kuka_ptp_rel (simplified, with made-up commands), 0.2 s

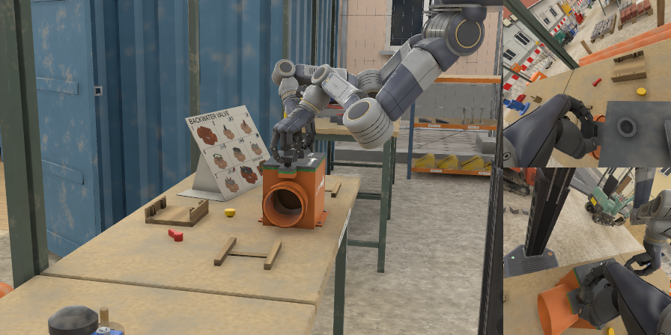R joints 26 56 -57 60 81 -105 -99, 488 -132 206, 0 0 -100, -61 79 0, 30, tips 14 25 124, 24 69 126, 7 71 125, -10 40 65, -21 40 58. L joints 27 48 -80 98 11 -105 90, 496 124 206, 0 0 -100, -79 -61 0, 30, tips 16 -23 125, 24 -67 125, 6 -69 125, -10 -41 65, -22 -39 59. Torso joints 770. Base. Camera 212 1779 544, 22 -95 -21, -97 -23 0

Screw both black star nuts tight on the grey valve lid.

R: PTP_REL {A1 7.94, A2 -6.50, A3 0.56, A4 11.74, A5 -4.48, A6 9.41, A7 21.19}
R: GRIP(14.6)
R: SET_thumb({thumb_x 0.7, thumb_y 1.9, thumb_z -0.6})
R: SET_index({index_x 0.3, index_y -1.3, index_z -1.3})
R: SET_middle({middle_x -0.6, middle_y -1.2, middle_z -1.3})
R: SET_ring({ring_x 0.0, ring_y 0.5, ring_z -1.5})
L: PTP_REL {A1 11.76, A2 2.45, A3 -7.13, A4 5.78, A5 6.16, A6 16.25, A7 -18.80}
L: GRIP(14.1)
L: SET_thumb({thumb_x 0.1, thumb_y -4.0, thumb_z -1.2})
L: SET_index({index_x -0.3, index_y 2.1, index_z -0.2})
L: SET_middle({middle_x -0.1, middle_y 1.3, middle_z -0.4})
L: SET_ring({ring_x 0.0, ring_y 0.0, ring_z -1.0})
L: SET_little({little_x 0.1, little_y -1.0, little_z -1.4})
SET_torso({t1 -0.9})
